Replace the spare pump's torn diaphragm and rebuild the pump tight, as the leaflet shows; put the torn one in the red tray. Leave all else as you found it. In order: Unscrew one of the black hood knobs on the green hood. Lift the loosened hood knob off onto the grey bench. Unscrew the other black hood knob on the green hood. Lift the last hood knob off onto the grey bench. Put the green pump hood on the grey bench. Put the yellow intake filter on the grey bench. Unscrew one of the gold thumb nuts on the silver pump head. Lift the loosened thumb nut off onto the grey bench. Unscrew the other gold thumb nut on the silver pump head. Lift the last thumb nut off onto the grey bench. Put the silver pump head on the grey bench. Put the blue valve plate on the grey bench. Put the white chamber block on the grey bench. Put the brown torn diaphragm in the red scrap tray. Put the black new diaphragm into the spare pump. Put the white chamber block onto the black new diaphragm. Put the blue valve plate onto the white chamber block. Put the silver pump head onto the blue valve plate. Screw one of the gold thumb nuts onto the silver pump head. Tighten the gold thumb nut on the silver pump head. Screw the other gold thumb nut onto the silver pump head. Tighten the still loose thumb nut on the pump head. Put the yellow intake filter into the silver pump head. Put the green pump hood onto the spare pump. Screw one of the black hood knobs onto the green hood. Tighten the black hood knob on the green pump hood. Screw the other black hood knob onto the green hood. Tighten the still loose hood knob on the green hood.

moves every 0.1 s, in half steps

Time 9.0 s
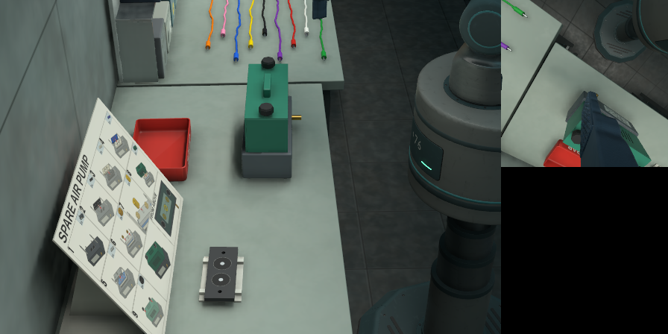C537 R533719683500600500530500404090e603599648

R504498499500500500460
R497498488500510500460
R488498474500526500460
R472498448500554500465
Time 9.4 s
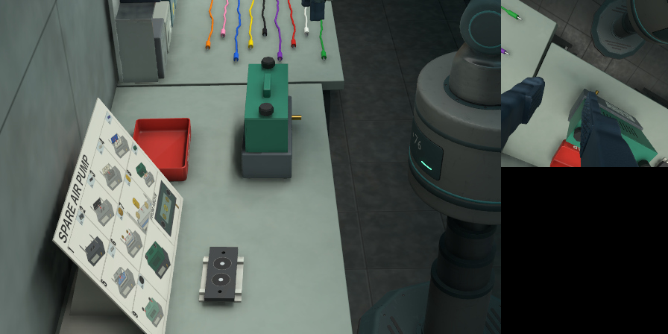C537 R531719680500600500517500401050e602599648

R456496421501582502500
R445496404501600502500
R441496398498608501500
R441498398498610501500
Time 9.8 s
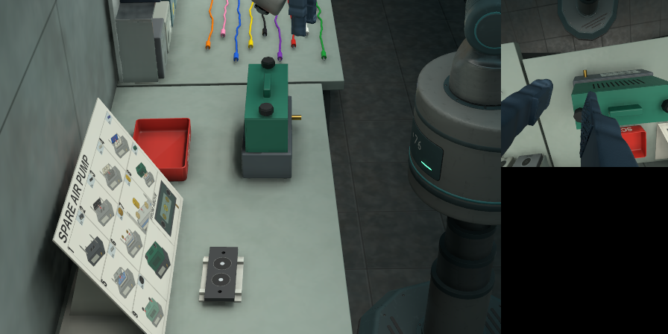C537 R520719661501600501448501415041e597600645

R441498398499612502500
R443504396499612502500
R440516393499614502500
R440536393498614501500
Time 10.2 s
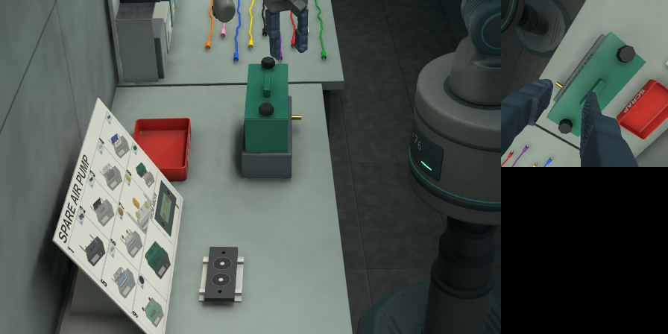C537 R507721639500600501402500479041e588603639

R441556396498610501500
R449558411499596502500
R462544434499570502500
R481522462499542502500
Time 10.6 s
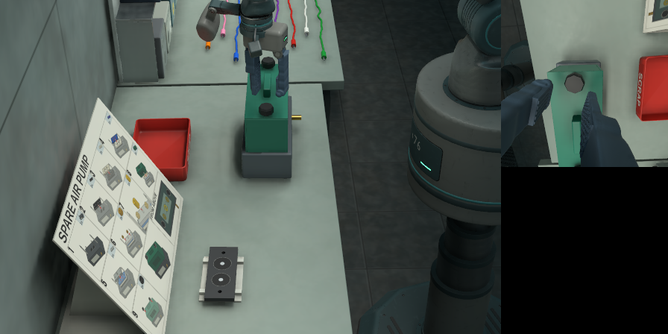C537 R497732622501600500408500539041e574609633

R494508485499518502500
hold
hold
hold
hold
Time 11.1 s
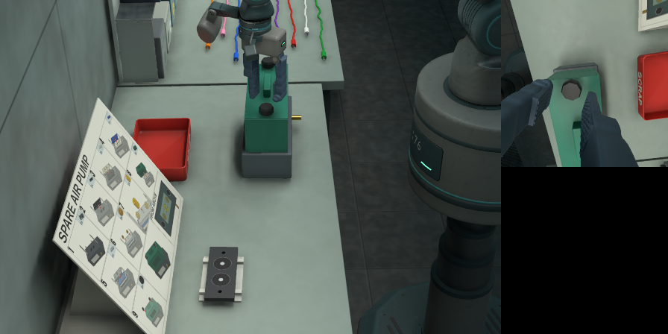C537 R497732621500600500410500543041e572610632

hold
R502496499
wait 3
R504520499
R506540498
R506546498
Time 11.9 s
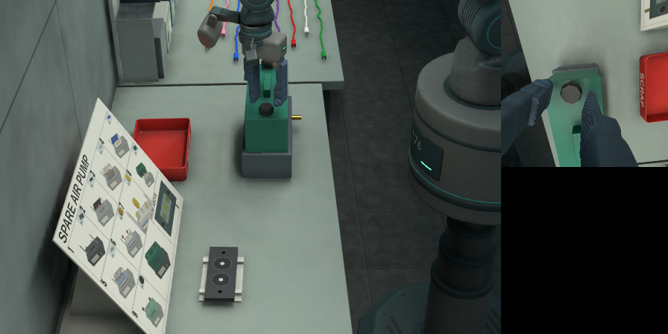C537 R497737621500600500409500543041e570611632

R506534498
R508522498
R510514497
hold
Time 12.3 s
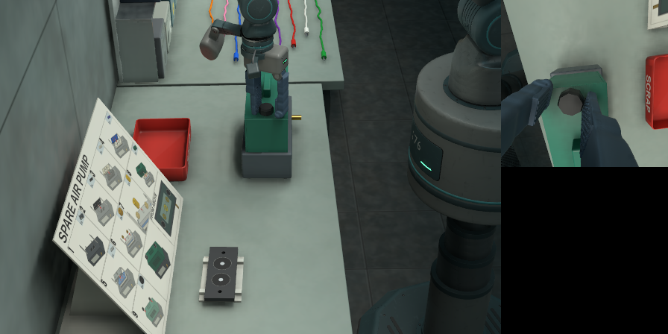C537 R498742621499600500409500542041e568613631

hold
R506500498502500499460
hold
hold
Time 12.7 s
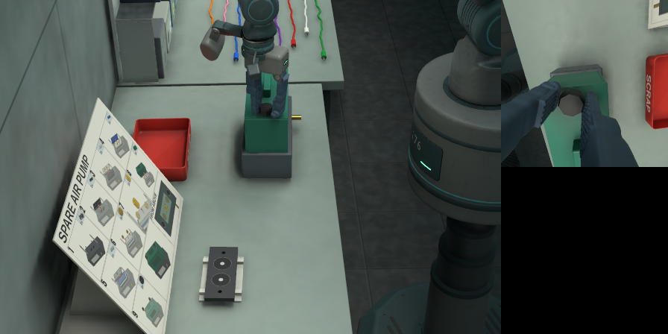C537 R498743621499600501409499542030e568613631

hold
hold
hold
R502498499499492498500
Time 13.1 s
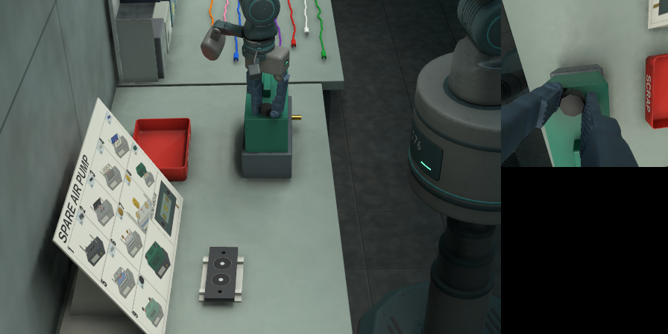C537 R498743621499600501409499542029e568613631

R502496499499480498500
R501496498499464498500
R501496496499448498500
R502496491499422498500
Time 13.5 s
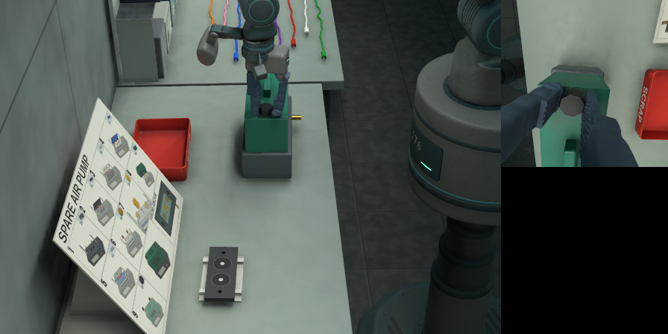C537 R498743620499600501402499520029e568613630

R502496487499398498500
R504496486499386498500
R506496486499384498500
R509496487499386498500
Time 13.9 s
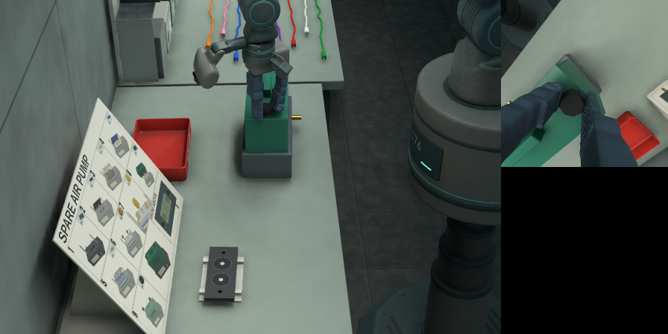C537 R498743617499600500416499446029e568613629

R511496488499386498500
R514496492499386498500
R515496494499384498500
R516496497499384498500
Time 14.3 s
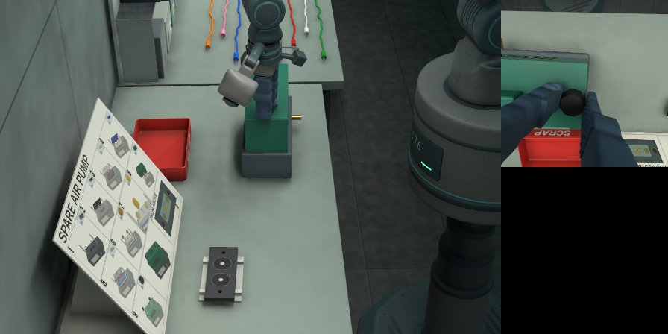C537 R501743615499600500483500402029e569612629

R516496499502386499500
R515496502502386499500
R516496504502384499500
R514496506502384499500
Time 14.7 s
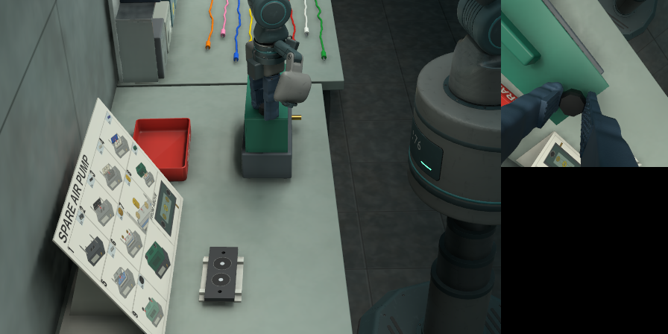C537 R504742616499600500561500421029e571611629

R513496509502386499500
R510496512502386499500
R508496512502384499500
R506496513502384499500
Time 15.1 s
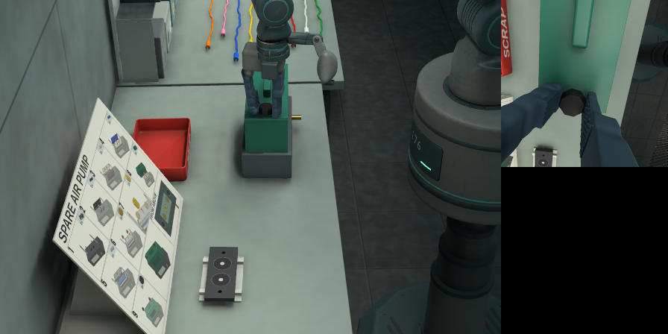C537 R505742619500600500600500491029e572610630

R501496512500386500500
R500496513500386500500
R497496511502384499500
R495496510502384501500
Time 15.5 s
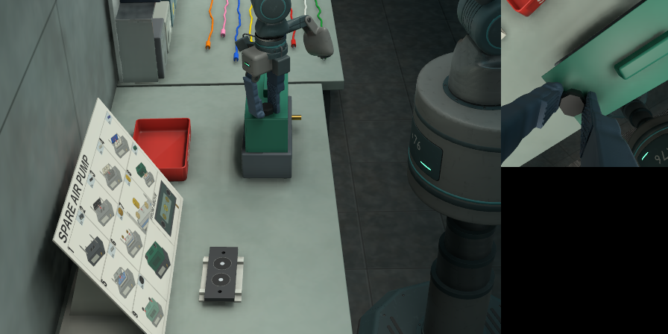C537 R504742622500600500574500568029e572610631

R494496508501390502500
R495496504501410502500
R497496503501434502500
R500496500501464502500
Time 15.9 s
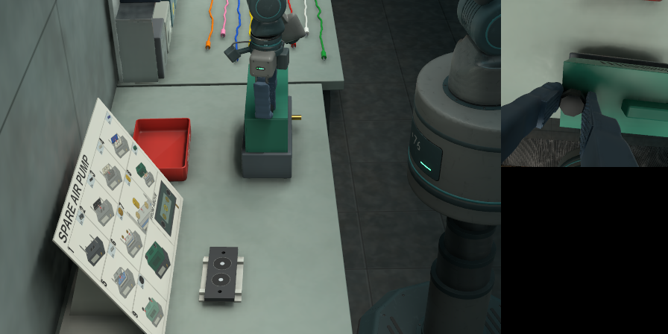C537 R502742623500600500517500599029e570611632

hold
R504496501500498500500
hold
hold
R506496500500500500512
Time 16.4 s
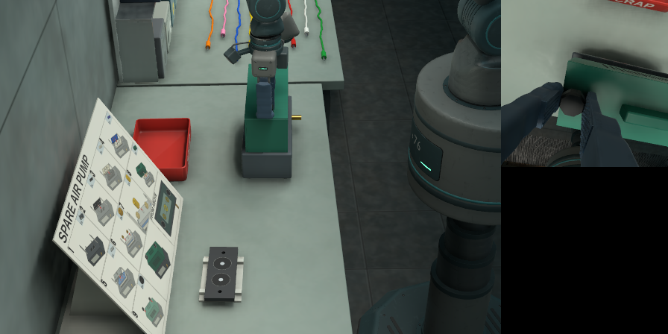C537 R502742623500600500511500599029e570611632

hold
hold
hold
R502498499500506500500
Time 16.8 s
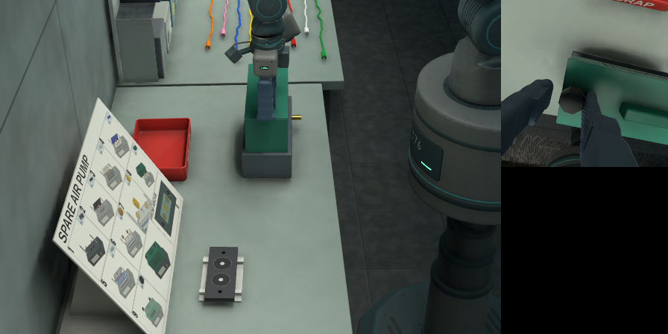C537 R502742623500600500511500599041e571611632

R507498502500536500500
R512498505500570500500
R516498499500598500500
R519498492500614500500
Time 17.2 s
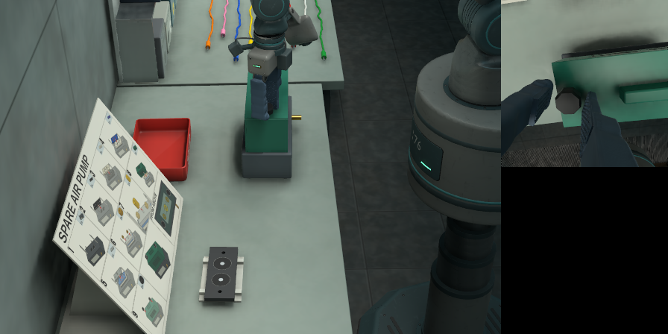C537 R504742623500600500552500586041e572610632

R516498485500622500500
R513498482500622500500
R508498479500622500500
R505498480500624500500
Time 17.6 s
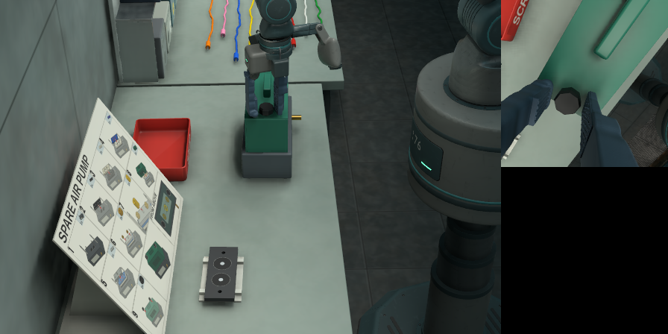C537 R506742620499600500599500515041e573610631

R498498480500624500500
R494498481500624500500
R491498484498622501500
R488498487498622501500
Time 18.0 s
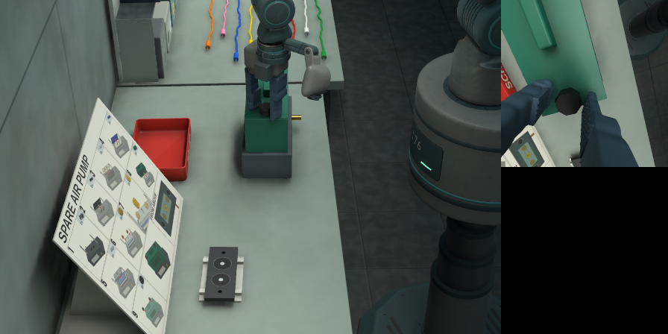C537 R505742616500600501574501433041e572610629

R485496490498622501500
R483498492500624500500
R482498497500624500500
R482498501501624502500
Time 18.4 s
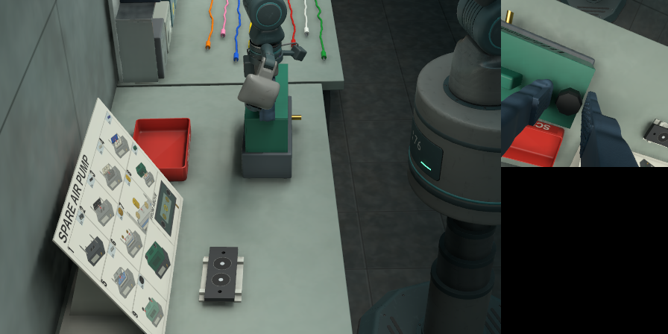C537 R501742614500600500494500400041e569612628

R483498507501622502500
R484496511501622502500
R488498516500622500500
R490498517501624502500
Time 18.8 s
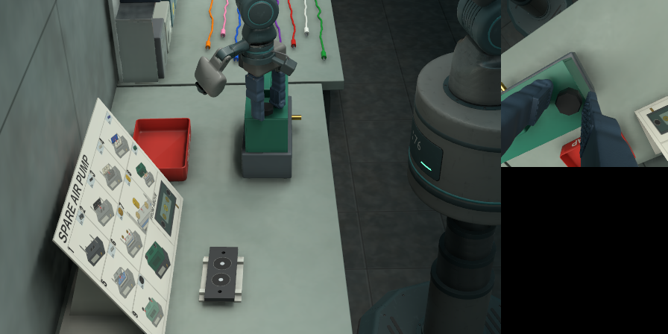C537 R498742616500600500419500441041e567613629

R495498520501624502500
R499496519501622502500
R504498520500622500500
R508498519500620500500
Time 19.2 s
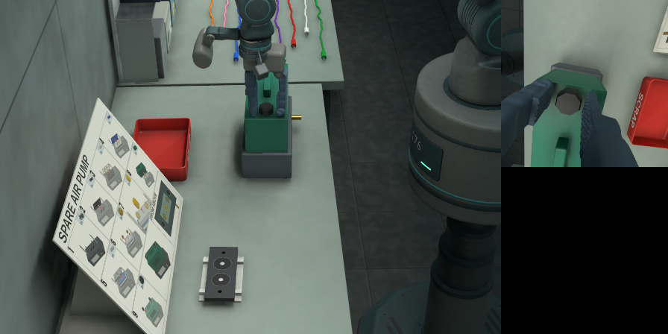C537 R497742620500600500403500526041e567613631

R511498518502608499500
R514496511502588499500
R513498502500552500500
R511498495500520500460
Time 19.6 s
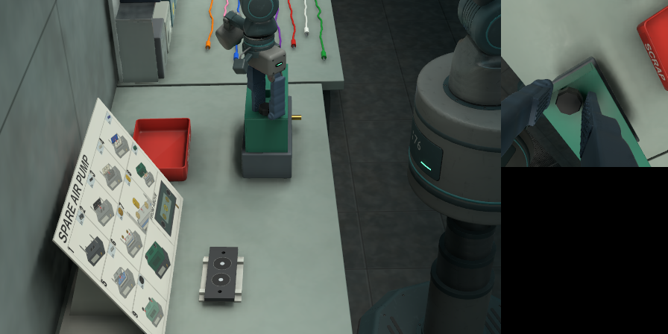C537 R499742623500600500437500578041e568612632

hold
hold
hold
R501498498500494500500
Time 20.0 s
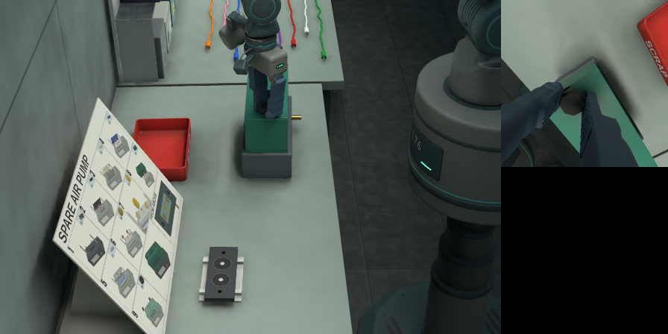C537 R499742622500600500438500579029e569612632

R499496496500466500500
R496496493500432500500
R495496489500402500500
R496496485500386500500
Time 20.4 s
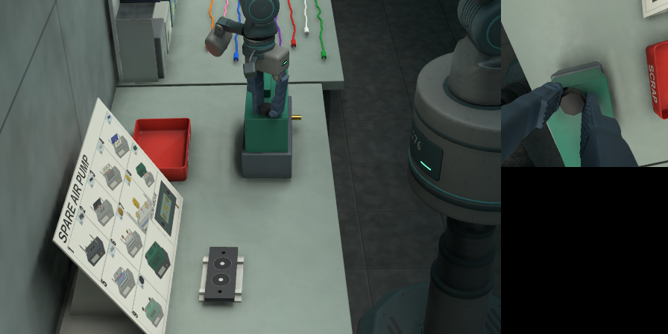C537 R498742621500600501411500545029e568613631

R499496484500378500500
R503496482500378500500
R508496483500378500500
R510498485499378498500
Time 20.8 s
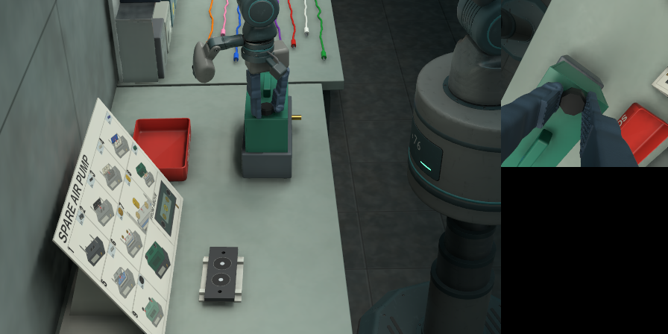C537 R498742618499600501408500460029e568613629

R514498485499376498500
R518496489499376498500
R519496492499378498500
R522496496499378498500
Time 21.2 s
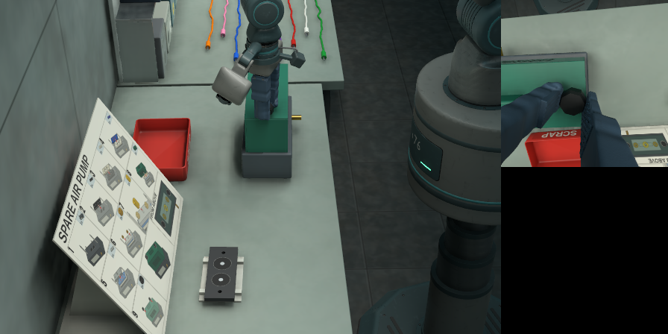C537 R500742616499600500473500404029e569612629

R521496500499378498500
R522496504501378498500
R521496508501378498500
R518496511501378498500
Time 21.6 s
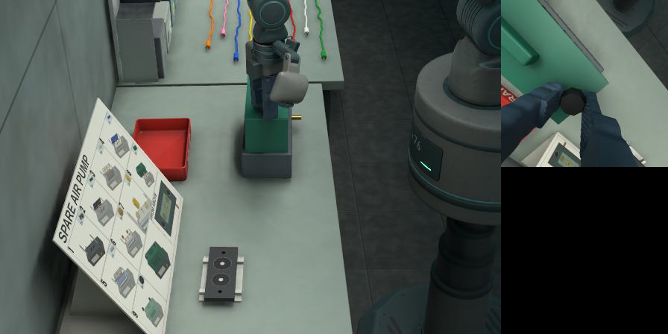C537 R503742616499600500558500418029e571611629

R515496514502378499500
R513496517502378499500
R509496518502378499500
R504496520502376499500
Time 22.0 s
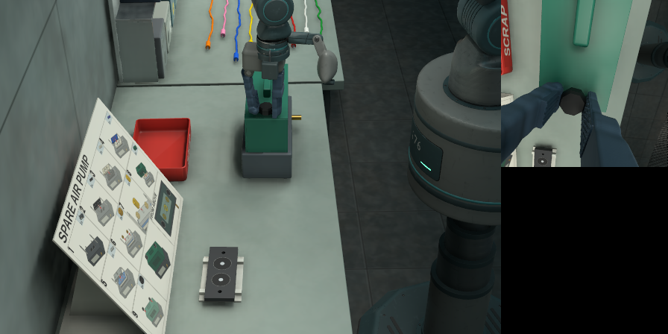C537 R505742618500600499600500493029e572610630

R501496518502376499500
R497496518502378499500
R492496515502378501500
R491498513501380502500
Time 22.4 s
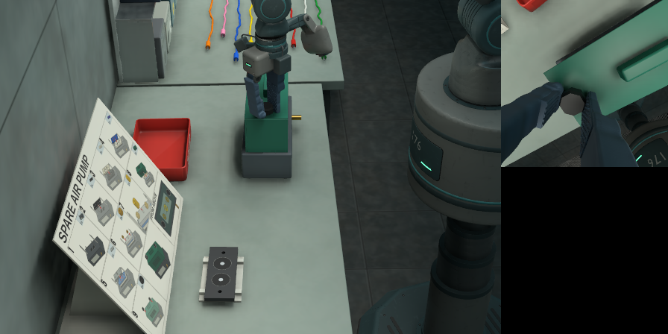C537 R504742622500600500568500573029e572610632

R490496509501392502500
R491496505501412502500
R495496504501448502500
hold
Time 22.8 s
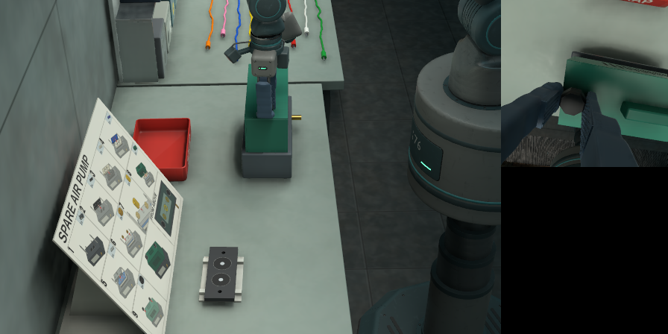C537 R502742623500600500513500599029e570611632

hold
hold
R500496500501500502512
hold
hold
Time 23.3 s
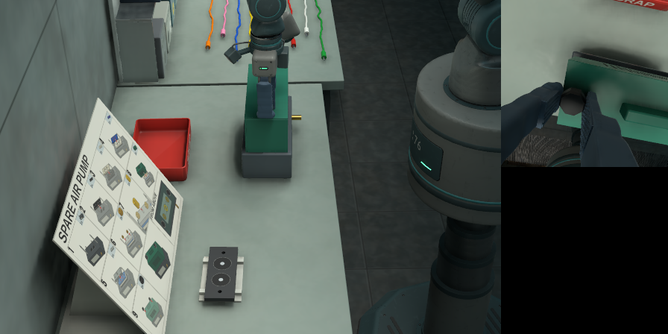C537 R502742623500600500511500599031e570611632

hold
R502498499
hold
R506498500500518500500
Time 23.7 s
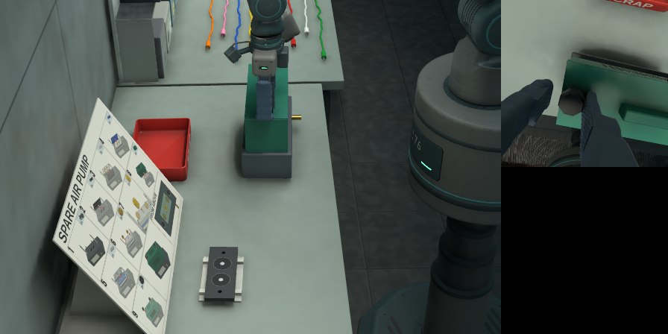C537 R502742623499600500512500599041e570611632

R511498503500550500500
R518498503500584500500
R520498496500608500500
R519498488500620500500
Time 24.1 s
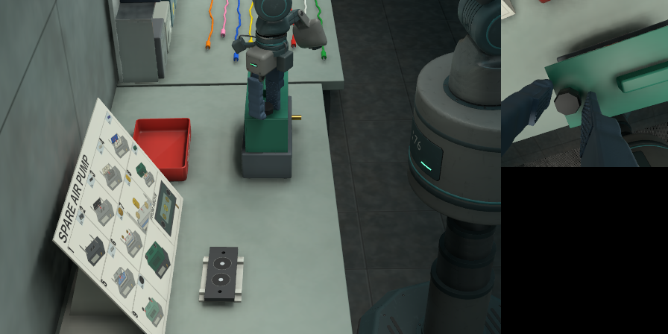C537 R505742623499600500569500573041e572610632

R516498483500622500500
R511498480500622500500
R506498479500624500500
R502498479498624501500
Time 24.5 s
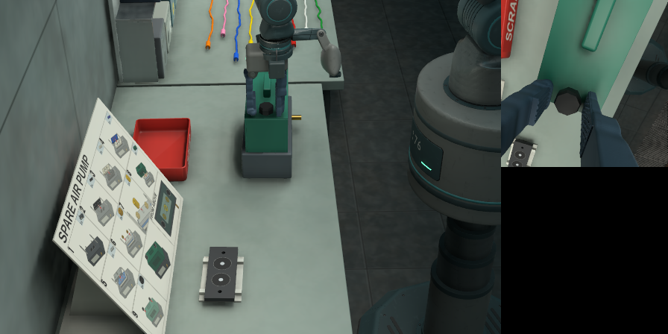C537 R507742619500600501600501492041e573610630

R496498480498622501500
R493498483498622501500
R489498484500624500500
R486498487500624500500
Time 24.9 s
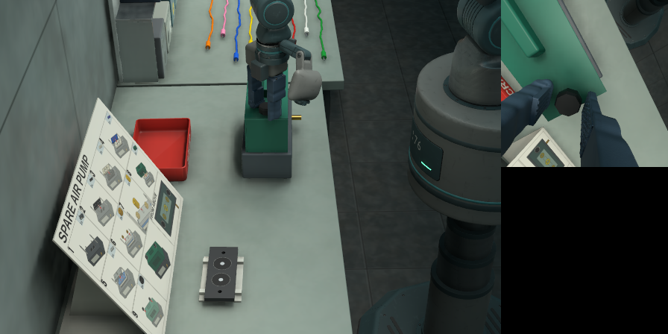C537 R504742615500600501557501418041e572611629

R483498490498622501500
R482498495498622501500
R482498501500624500500
R483498505500624500500
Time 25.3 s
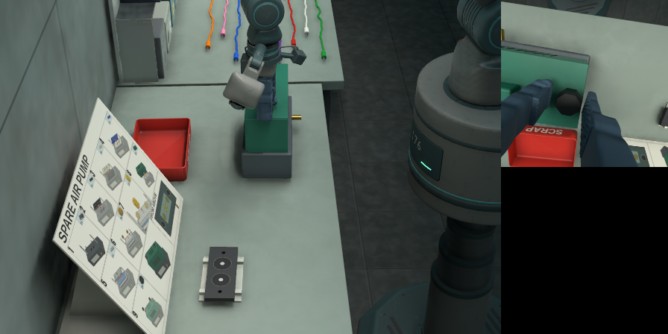C537 R500742615501600500472500404041e569612628

R484498509501622502500
R487496512501622502500
R490496515501624502500
R493498519501624502500
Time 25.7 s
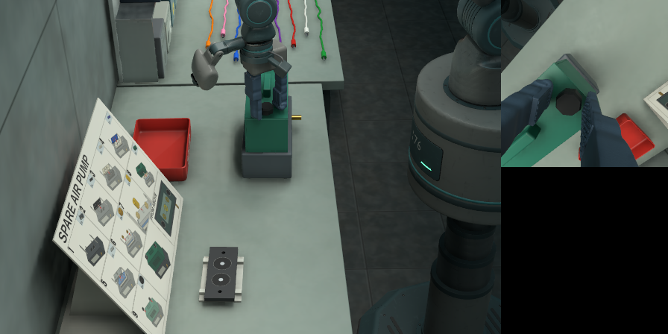C537 R497742617500600500408500461041e567613629

R497498520500622500500
R502498520500622500500
R506498521502622499500
R509498518502614499500
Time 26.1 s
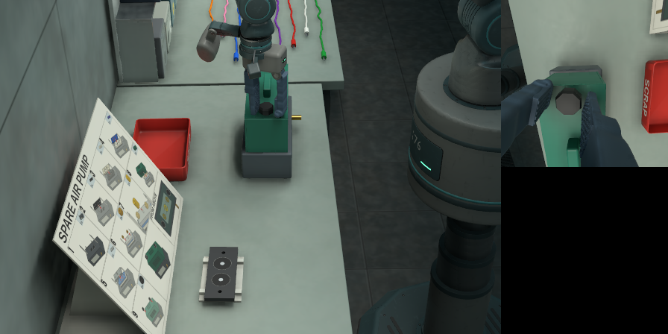C537 R497742622500600500411500546041e567613631

R512498513502600501500
R512498507501572502500
R512498499500534500500
R507496494500508500460
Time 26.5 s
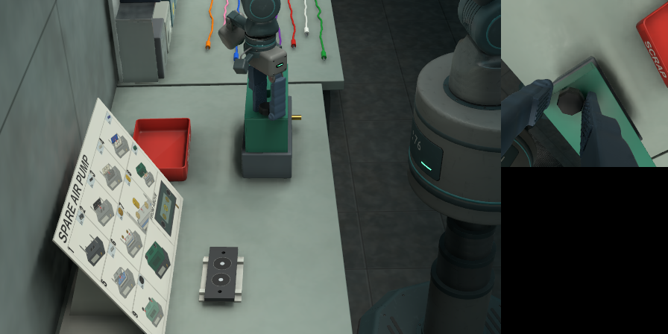C537 R499742622500600500438500578041e568612632

hold
hold
hold
hold
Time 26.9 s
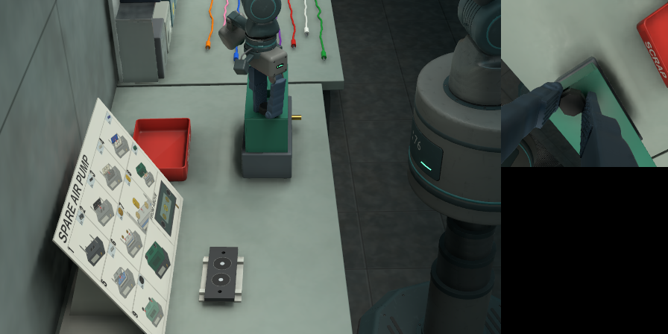C537 R499742622499600500438499578029e569612631

hold
R501498498500482500500
R498498494500450500500
R495498491499416498500
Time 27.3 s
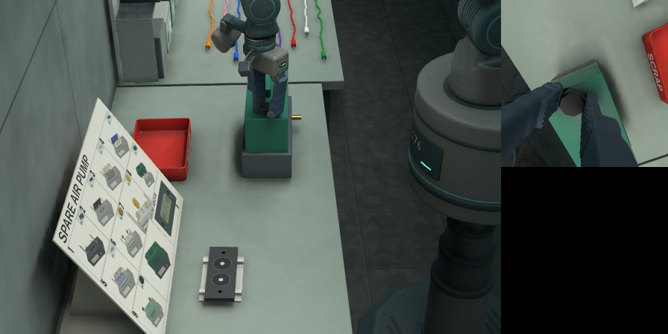C537 R499742622499600500421499561029e568612631

R496498487499392498500
R497498484500382500500
R501496483498378501500
R506496484498378501500
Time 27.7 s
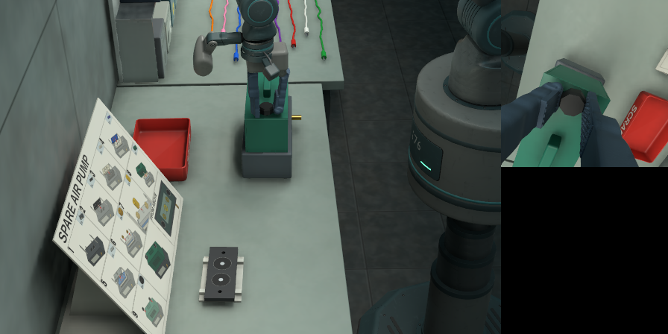C537 R498742619500600501402500481029e568613630

R510496485498378501500
R513498486498378499500
R516498489499376498500
R518498491499376498500
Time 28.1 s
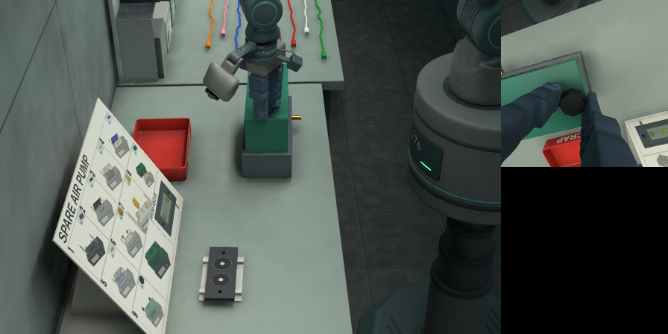C537 R500742616499600501453500412029e569612629

R519498494499378498500
R520498498499378498500
R520498503499378498500
R521496506499378498500
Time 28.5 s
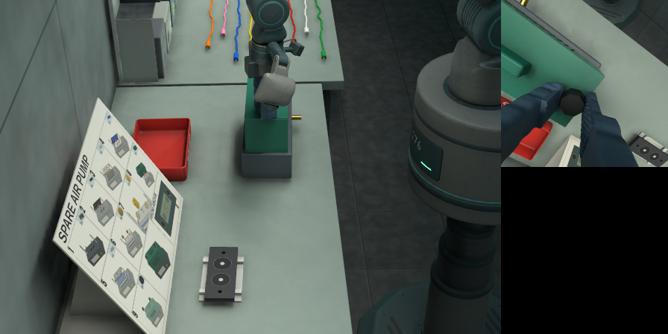C537 R503742616499600500539500408029e571611629

R517498510501378498500
R516496512501378498500
R513498515502378499500
R509498516502378499500
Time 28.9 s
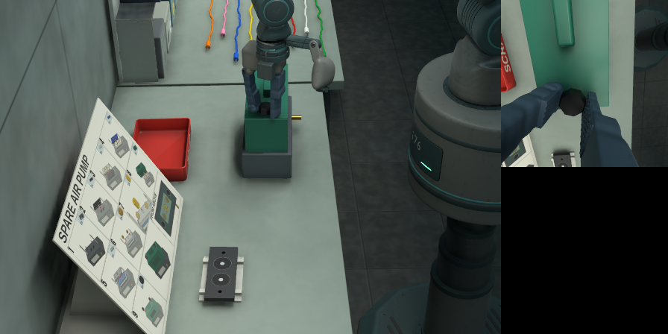C537 R505742618499600500596501472029e572610630

R505498517502376499500
R501498518502376499500
R499496517502378499500
R494496516502378499500
